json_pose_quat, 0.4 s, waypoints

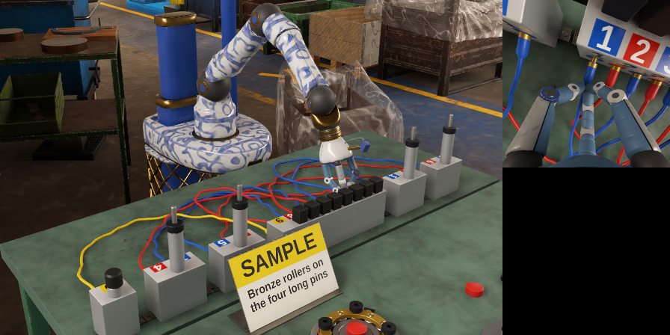R 663 0 56, 34 8 -94, -18 -97 -14, 0, tips 0 -11 147, 6 4 148, -2 5 143. Base. Camera 1649 -1074 764, -72 56 -40, 61 79 -1
{"arm": {"position": [0.663, 0.000, 0.056], "rotation": [0.056, -0.979, 0.100, -0.166], "gripper": 0.000, "thumb": [0.000, -0.011, 0.147], "index": [0.006, 0.004, 0.148], "middle": [-0.002, 0.005, 0.143]}, "base": [0.000, 0.000, 0.000]}

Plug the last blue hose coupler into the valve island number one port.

{"arm": {"position": [0.681, 0.000, 0.054], "rotation": [0.056, -0.978, 0.100, -0.174], "gripper": 0.063, "thumb": [0.000, 0.032, 0.108], "index": [-0.039, -0.023, 0.082], "middle": [0.036, -0.020, 0.091]}}
